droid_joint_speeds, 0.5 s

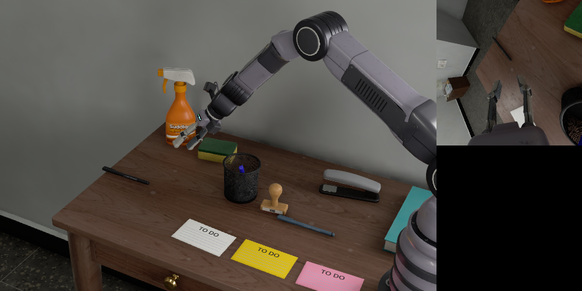R joints -27 61 78 -113 -22 -45, 538 347 141, 29 54 -79, 29 -84 -46, 32. Camera -758 697 972, 80 -27 -53, -30 -95 2

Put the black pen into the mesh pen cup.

[-0.18, 0.50, -0.62, -0.19, 0.33, -0.69, 0.65]
